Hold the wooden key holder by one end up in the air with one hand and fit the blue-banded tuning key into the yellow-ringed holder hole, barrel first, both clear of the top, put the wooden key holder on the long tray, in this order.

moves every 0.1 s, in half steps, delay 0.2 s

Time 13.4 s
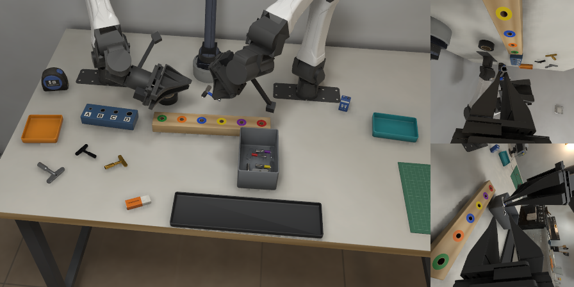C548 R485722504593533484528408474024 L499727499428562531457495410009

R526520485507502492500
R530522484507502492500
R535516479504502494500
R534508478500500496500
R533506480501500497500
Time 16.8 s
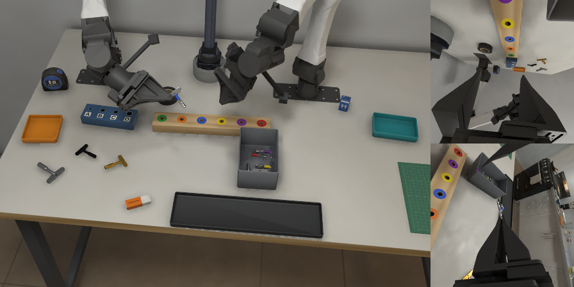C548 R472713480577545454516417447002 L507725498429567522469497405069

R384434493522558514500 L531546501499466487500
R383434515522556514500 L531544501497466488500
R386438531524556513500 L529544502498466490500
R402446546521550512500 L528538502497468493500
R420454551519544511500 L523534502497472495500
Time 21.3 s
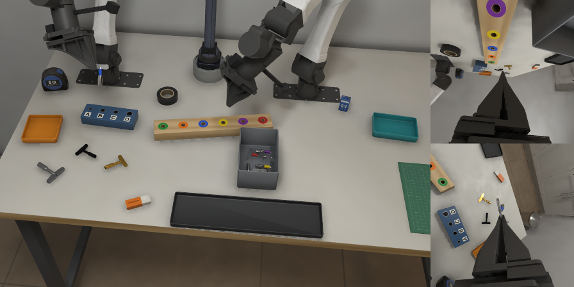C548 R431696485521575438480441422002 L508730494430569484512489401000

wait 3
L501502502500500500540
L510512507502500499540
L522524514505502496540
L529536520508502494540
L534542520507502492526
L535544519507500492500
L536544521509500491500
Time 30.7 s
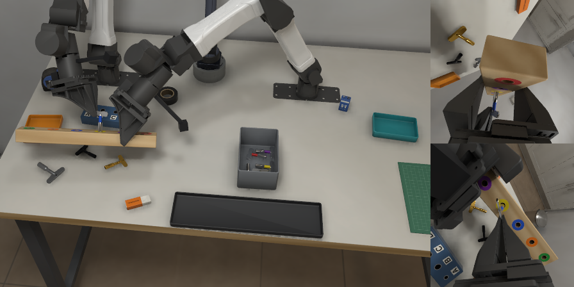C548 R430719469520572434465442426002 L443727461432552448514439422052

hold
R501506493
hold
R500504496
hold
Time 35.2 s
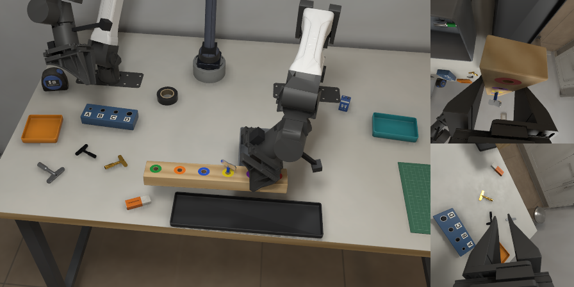C548 R426708486520571433465441427020 L524733431437578494495487401052

L555492466508504512500
L531506477
L509514487
L490512489492502515500
L482518495
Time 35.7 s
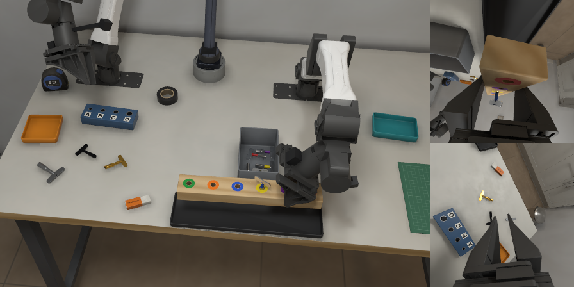C548 R426708486520571433465441427020 L541738424439579503492497400052

L481512498
L480492496
L479476492
L477468493
hold
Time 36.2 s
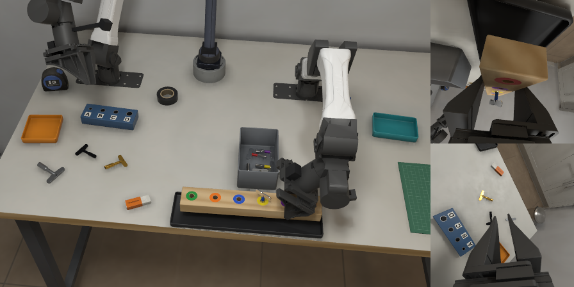C548 R426708486520571433465441427020 L542748424439580503492498400052

hold
hold
L470468497492502515500
L461484501494502516500
L460502503497502517500
L461510503499502516500
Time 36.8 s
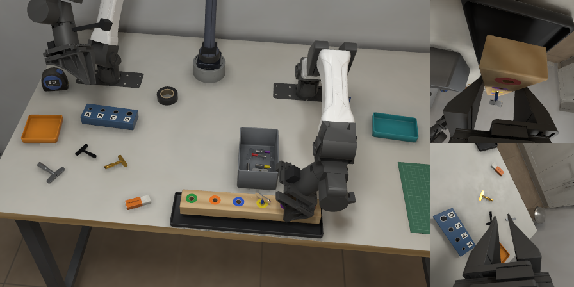C548 R426708486520571433465441427020 L541751424439580504492498400052

L467508500499502516500
L473506499500502513500
L479510503502500510500
L485512505503500505500
L487512506
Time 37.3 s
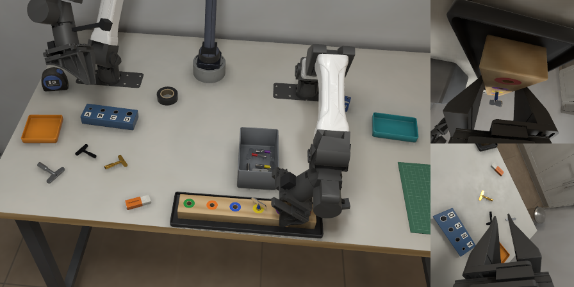C548 R426708486520571433465441427020 L540757425439579504491498400052

hold
L487514506
hold
L500500500500500500500
hold
hold
hold
L500500500
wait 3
L500500500500500500516
hold
hold
L498500501
hold
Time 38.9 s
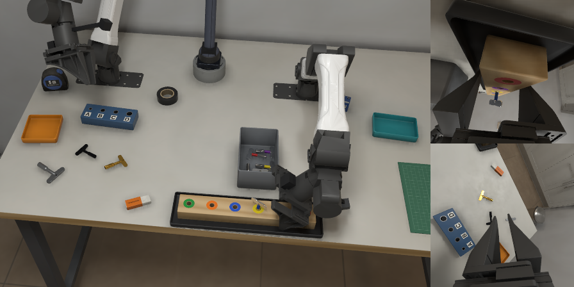C548 R426708486520571433465441427020 L540757424439579504491498400068

hold
L496470500499500503500
L493438499496500502500
L500414496494500501500
L510404493
L517416494496502500500
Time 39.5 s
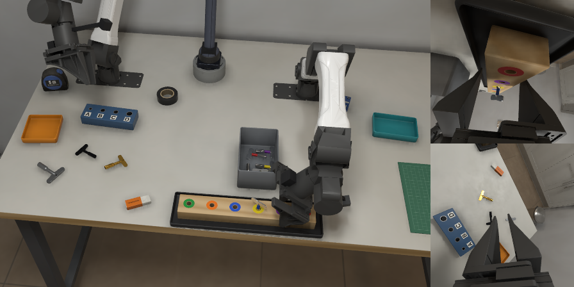C548 R426708486520571433465441427020 L540753425439579505491499400068

L524434495498500501500
L526450494494500501500
L522464496487500501500
L513480500489500501500
L507482501
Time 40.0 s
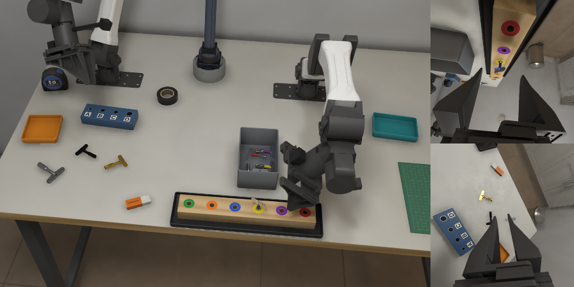C548 R426708486520571433465441427020 L544737424439579502491495401068

hold
hold
hold
hold
hold
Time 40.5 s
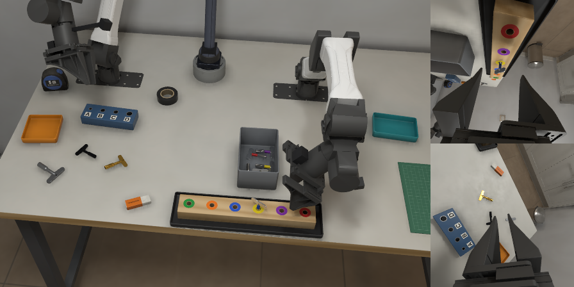C548 R426708486520571433465441427020 L545737424439579500491493401068

hold
hold
hold
hold
hold
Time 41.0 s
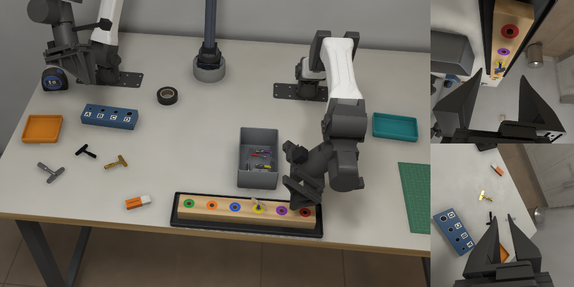C548 R426708486520571433465441427020 L545737424439579500491493401068

done
